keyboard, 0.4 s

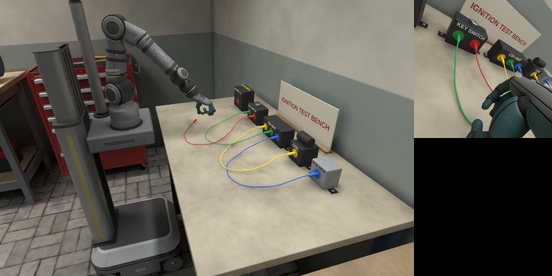R -20 473 1097, 4 99 10, 93 0 -36, 11, tips 15 23 90, 14 56 91, 6 37 62. Base. Camera 535, -2 47 88, 100 3 0

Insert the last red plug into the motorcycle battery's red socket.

> d3 w49
